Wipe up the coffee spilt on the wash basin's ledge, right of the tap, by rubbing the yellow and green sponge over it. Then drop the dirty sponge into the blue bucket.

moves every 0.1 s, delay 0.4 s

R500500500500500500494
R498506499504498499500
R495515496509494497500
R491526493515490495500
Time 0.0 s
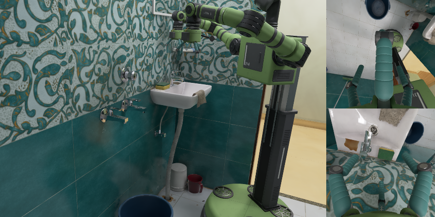C517 R522539685500600500532500405102e584497714 L533537567500600500467500595102e583492520

R488534489518487494500
R485540488519486494500
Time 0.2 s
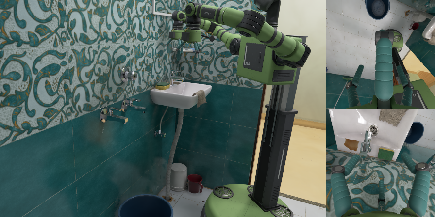C517 R522539685500600500532500405095e584497714 L533537567500600500467500595102e583492520

R484543488520485494500
R482545489520485495500
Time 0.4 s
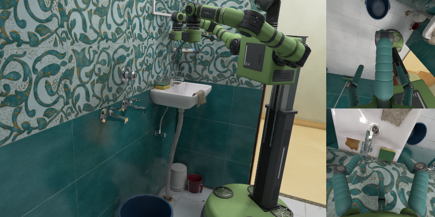C517 R521542685502600505536504407096e583496713 L533537567500600500467500595102e583492520

R481545490520485495500
R479545491520486495500
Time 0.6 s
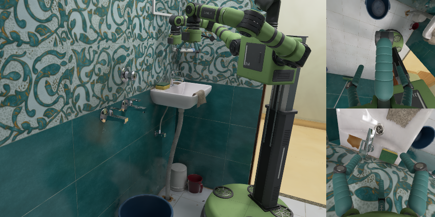C517 R519547683504599516543513410095e580491709 L533537567500600500468500595102e583492520

R476543493520486494500
R475540495519486494500
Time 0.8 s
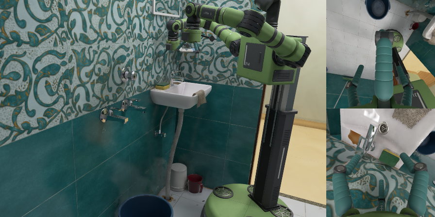C517 R517554681506596528550521416096e574488703 L533537567500600500467500595102e584492520

R475535497518487495500e462523459
R480526498514489496500e473523472
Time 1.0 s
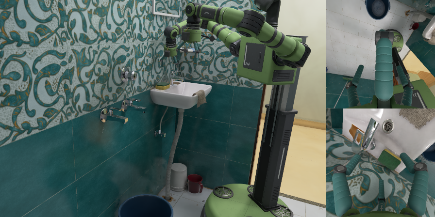C517 R514562680506592539558529424096e567486696 L533537567500600500468500595102e584492520

R489515500
hold
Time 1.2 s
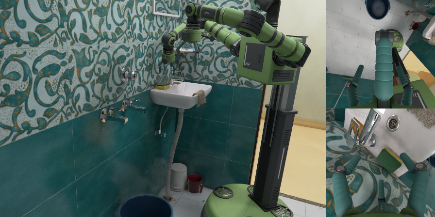C517 R510569679506586550564535432096e559487688 L533537567500600500467500595102e584492520

hold
R500500500
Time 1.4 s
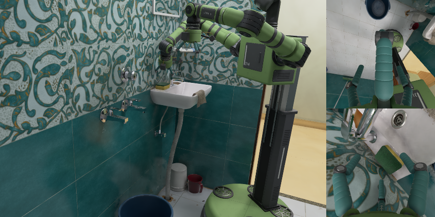C517 R506574678505580559570540441095e552489680 L533537567500600500468500595102e584492520

hold
hold
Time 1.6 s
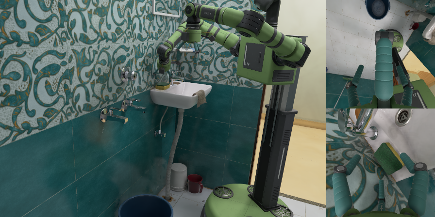C517 R504577678504577563573541446096e549493676 L533537567500600500467500595102e584492520

R500511507
R501520514
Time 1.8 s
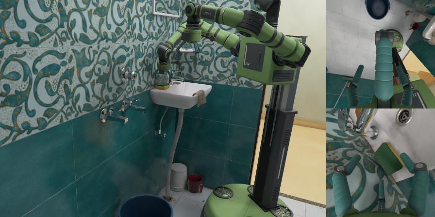C517 R504577678503577563573541446096e549494676 L533537567500600500467500595102e584493520

R502526517
R502525515
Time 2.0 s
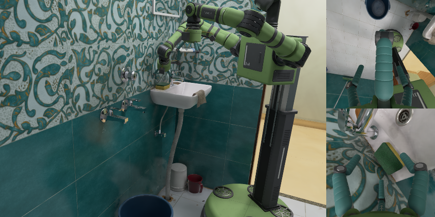C517 R504577678503577563573541446096e549494676 L533537567500600500467500595102e584493520

R502520510
R502513505
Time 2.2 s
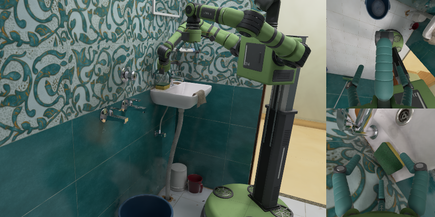C517 R504578679503577563573541446096e548494676 L533537567500600500468500595102e583493520

R503508502
R504504500
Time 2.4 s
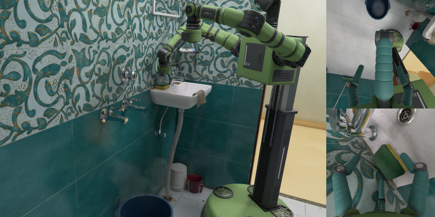C517 R504583682503577563573541446096e548496677 L533537567500600500468500595102e583493520

R506502498500500499500
R507500497500500498500
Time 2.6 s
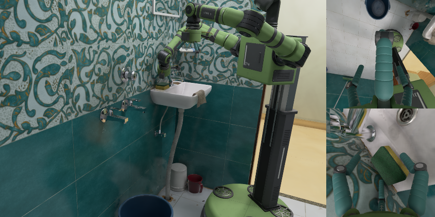C517 R504586683503577563573541446096e548498678 L533537567500600500468500595102e583493520

R507499496500500497500
R506499497500500497500
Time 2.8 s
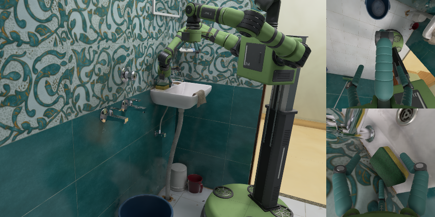C517 R505587683503577563573542446096e547499678 L533537567500600500468500595102e583493520

R502499499499501497500
R499499501499503497500
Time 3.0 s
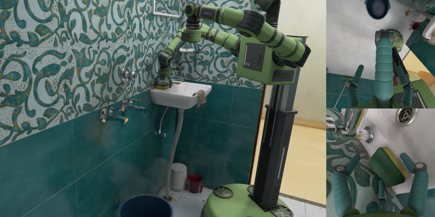C517 R506587683503577563573541446096e548499678 L533537567500600500468500595102e583493520

R497502502499504497500
R498504502499505497500
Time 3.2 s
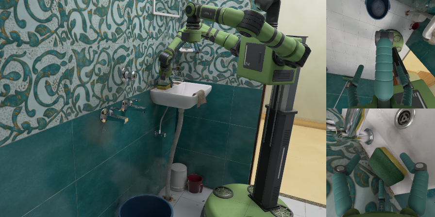C517 R507587683504577563574540446096e548498678 L533537567500600500467500595102e583493520

R500506502500503497500
R501505502500502497500
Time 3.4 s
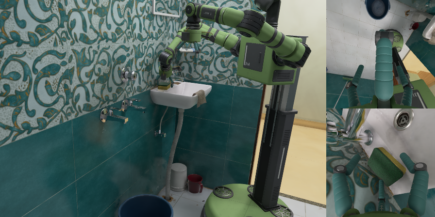C517 R507587682506577563574539446096e548498678 L533537567500600500467500595102e583493520

R501504502
hold
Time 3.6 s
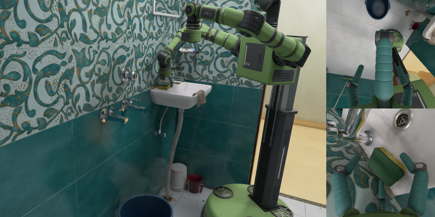C517 R507587683509578562574537443095e547499678 L533537567500600500468500595102e583493520

hold
R500500500499500500460
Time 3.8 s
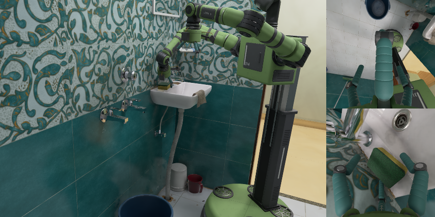C517 R507588683511578562573536442096e546500677 L533537567500600500468500595102e583493520

R500500500500500500460
R500500500500500500460
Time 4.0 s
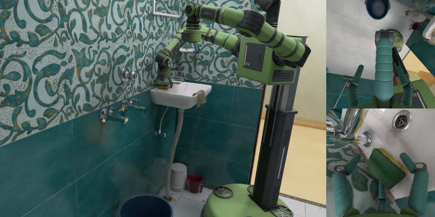C517 R507589683513577562573535442096e546501677 L533537567500600500468500595102e583493520

R500500500500500500461
hold
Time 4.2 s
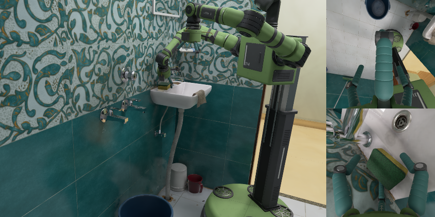C517 R507589684513577562573535442096e546501677 L533537567500600500468500595102e584493520

hold
R502499499
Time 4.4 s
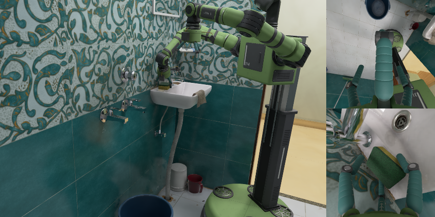C517 R507589683513578562573535441071e546501677 L533537567500600500467500595102e584493520

R512490489499499499500
R525479479499498498500
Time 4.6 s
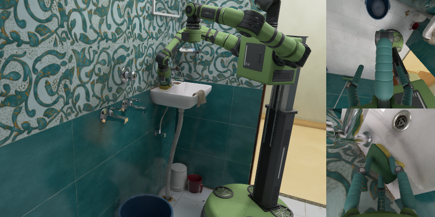C517 R507589683513578562573535441045e546501677 L533537567500600500467500595102e583493520

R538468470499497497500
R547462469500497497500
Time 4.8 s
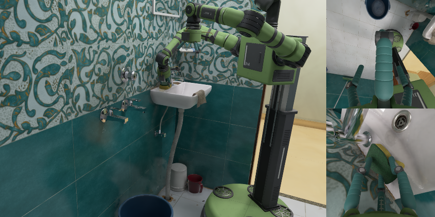C517 R507589683513578562573535441045e546501677 L533537567500600500468500595102e583493520

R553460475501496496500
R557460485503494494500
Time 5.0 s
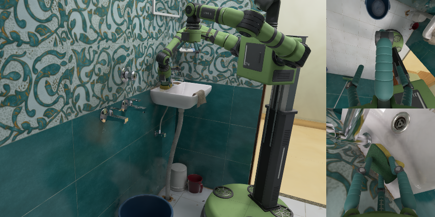C517 R509588682513578561574534442045e546500678 L533537567500600500468500595102e583493520

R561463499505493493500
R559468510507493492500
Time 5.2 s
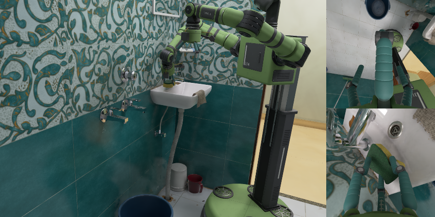C517 R515582677513578561575533443050e548496678 L533537567500600500467500595102e583493520

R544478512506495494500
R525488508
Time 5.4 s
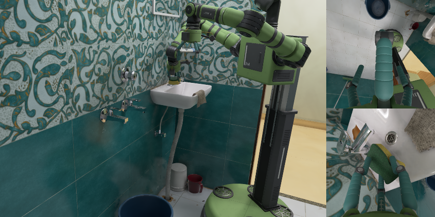C517 R523576673512578562577532445050e552491680 L533537567500600500468500595102e583493520

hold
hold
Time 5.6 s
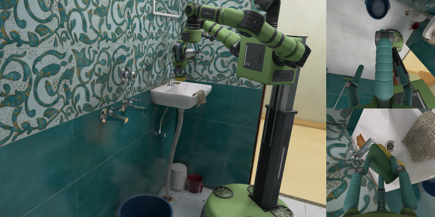C517 R533570672512576564581530449050e556486682 L533537567500600500468500595102e583493520

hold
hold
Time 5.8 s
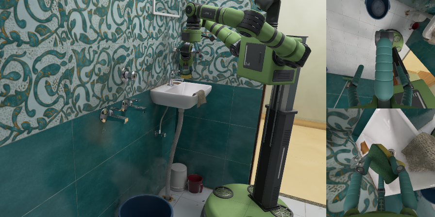C517 R541566675512573567583529453050e560483686 L533537567500600500468500595102e583493520

hold
hold
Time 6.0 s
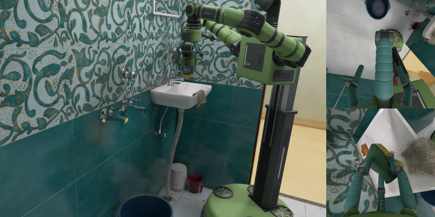C517 R542565675513572568584529453045e561483686 L533537567500600500468500595102e583493520

hold
hold
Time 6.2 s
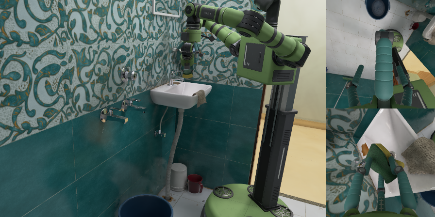C517 R542565675513572568584529453045e561483686 L533537567500600500468500595102e583493520

hold
hold
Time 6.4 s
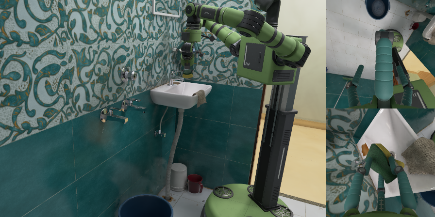C517 R542565675513572568584529453045e561483686 L533537567500600500468500595102e583493520

hold
hold
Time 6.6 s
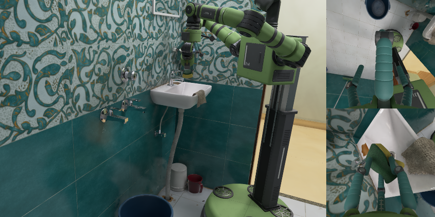C517 R542565675513572568584529453045e561483686 L533537567500600500468500595102e584493520

hold
hold
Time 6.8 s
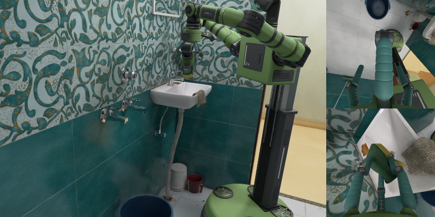C517 R542565675513572568584529453045e560483686 L533537567500600500468500595102e584493520

hold
hold
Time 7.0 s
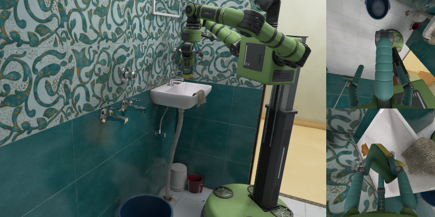C517 R542565675513572568584529453045e560483686 L533537567500600500467500595102e584493520

hold
hold
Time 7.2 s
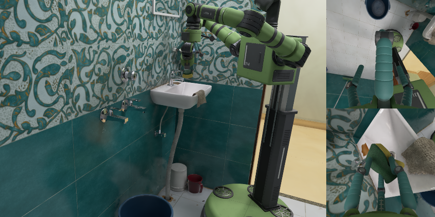C517 R542565675513572568584529453045e560483686 L533537567500600500467500595102e584493520

hold
hold
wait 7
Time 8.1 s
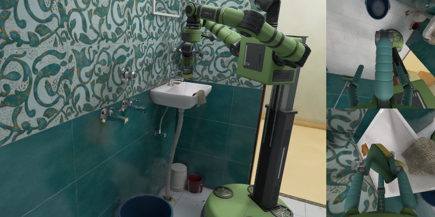C517 R542565675513572568584529453045e560483686 L533537567500600500468500595102e583493520

hold
hold
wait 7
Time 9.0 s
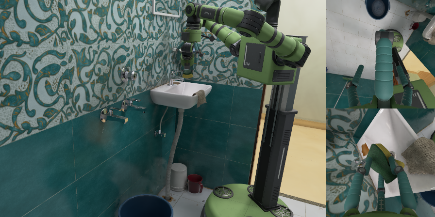C517 R542565675513572568584529453045e561483686 L533537567500600500468500595102e583493520

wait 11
R511499515501497499500
R521498530503495498500
R530500548504491496500
R532505558504489496500e540502540
R528511564504486495500e543500536
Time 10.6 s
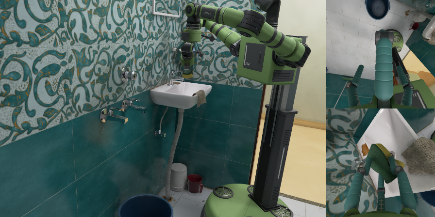C517 R542565675513572568584529453045e560483686 L533537567500600500468500595102e583493520

R521517565504483496500e543495527
R510522563504481497500e539498523
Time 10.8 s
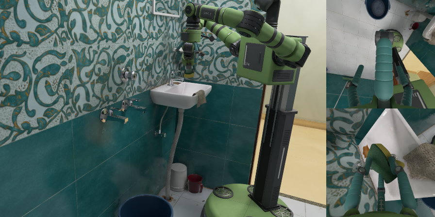C517 R545565680512571570585529457045e563483689 L533537567500600500467500595102e583493520

R500525560503479500500e534496516
R491525555501477503500e529493510
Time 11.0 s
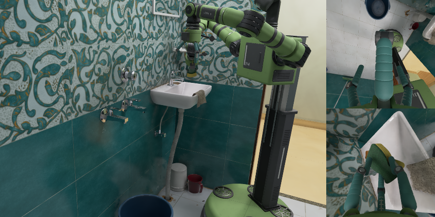C517 R550566690509569572589528463045e569484697 L533537567500600500467500595102e583493520

R486522549498476506500
R482519542496476507500
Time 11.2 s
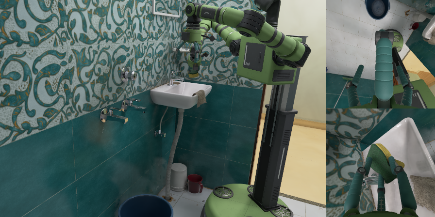C517 R554569701503567574592526472045e576483702 L533537567500600500468500595102e583492520

R478516536494476507500
R474516532492476505500
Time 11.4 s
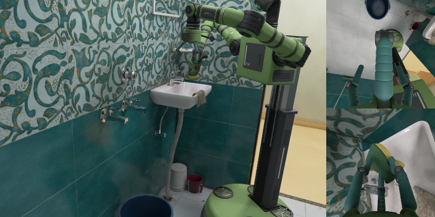C517 R553573711495566575595527483045e582483705 L533537567500600500467500595102e583493520

R471516529491476503500
R470517525490477500500
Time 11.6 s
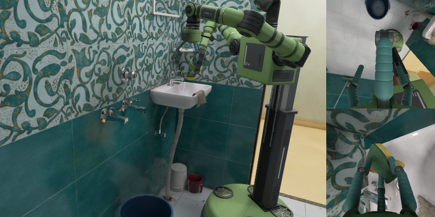C517 R551577719483567572595530495045e586482706 L533537567500600500468500595102e583493520

R471518521491480499500
R477519514494486499500
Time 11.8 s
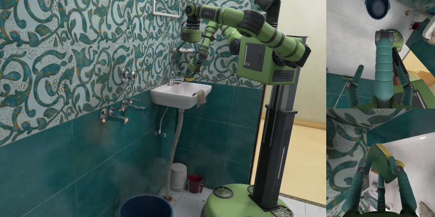C517 R547580724471568567594533507045e590480707 L533537567500600500468500595102e583493520

R483520508497491499500
R486515497499491500500
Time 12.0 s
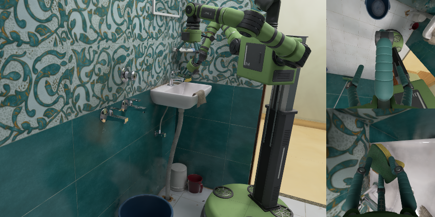C517 R542582729461571559592536517045e593480707 L533537567500600500467500595102e584493520

R486509487500487500500
R485504479500482500500
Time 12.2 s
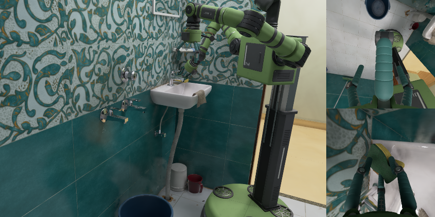C517 R538585732456574550590536526045e595480708 L533537567500600500468500595102e584493520

R483503474500480500500
R482503473499479500500
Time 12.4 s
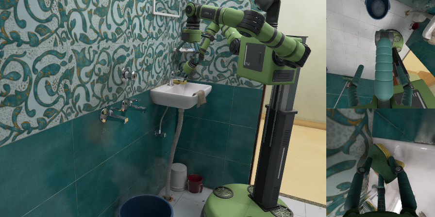C517 R535589733454575547589536530045e594483710 L533537567500600500468500595102e584493520

R484502475499481500500
R494502488499492500500
